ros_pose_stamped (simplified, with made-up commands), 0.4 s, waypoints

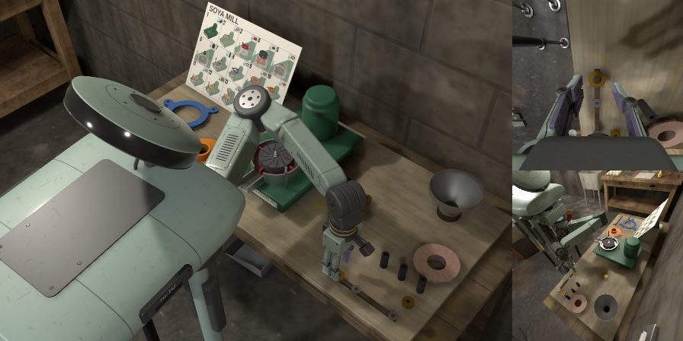R 440 -262 80, -1 1 -100, 99 -12 -1, 50. Base. Camera -303 -647 1285, 53 45 -72, 61 -79 -5
pose: {position: {x: 0.4400, y: -0.2618, z: 0.0801}, orientation: {x: -0.747, y: -0.665, z: 0.000, w: 0.004}}
gripper: {position: 0.0496}
base: {forward: 0.0000, left: 0.0000, turn_left: 0.000}

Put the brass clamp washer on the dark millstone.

pose: {position: {x: 0.4388, y: -0.2618, z: 0.0500}, orientation: {x: -0.747, y: -0.665, z: 0.002, w: 0.002}}
base: {forward: -0.0002, left: 0.0002, turn_left: 0.000}
